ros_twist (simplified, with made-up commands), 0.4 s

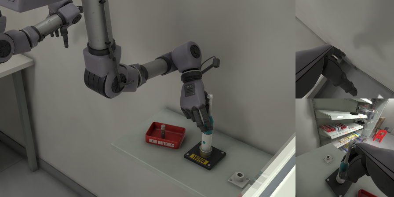R 337 -379 131, 18 -39 -90, -91 -42 0, 26, tips 13 26 124, 22 66 126, 5 67 125, -12 43 56, -28 40 51. L 375 346 196, 4 2 -100, -45 -89 -3, 96, tips 15 12 123, 26 -105 124, 5 -106 125, -16 -106 122, -40 -102 103. Base. Camera -555 -872 818, 66 55 -52, 64 -77 1

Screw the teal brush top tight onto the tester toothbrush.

right_twist: {linear: {x: -0.001, y: -0.002, z: -0.001}, angular: {x: 0.00, y: 0.00, z: 1.24}}
right_gripper: {position: 0.036}
right_thumb: {thumb_x: 0.002, thumb_y: -0.017, thumb_z: 0.001}
right_index: {index_x: 0.000, index_y: 0.012, index_z: 0.000}
right_middle: {middle_x: 0.000, middle_y: 0.016, middle_z: 0.000}
right_ring: {ring_x: 0.000, ring_y: -0.007, ring_z: 0.017}
right_little: {little_x: 0.002, little_y: -0.006, little_z: 0.013}
left_twist: {linear: {x: 0.000, y: 0.000, z: 0.000}, angular: {x: 0.00, y: 0.00, z: 0.00}}
left_gripper: {position: 0.096}
left_thumb: {thumb_x: 0.000, thumb_y: 0.000, thumb_z: 0.000}
left_index: {index_x: 0.000, index_y: 0.000, index_z: 0.000}
left_middle: {middle_x: 0.000, middle_y: 0.000, middle_z: 0.000}
left_ring: {ring_x: 0.000, ring_y: 0.000, ring_z: 0.000}
left_little: {little_x: 0.000, little_y: 0.000, little_z: 0.000}
cmd_vel: {linear: {x: 0.000, y: 0.000}, angular: {z: 0.000}}
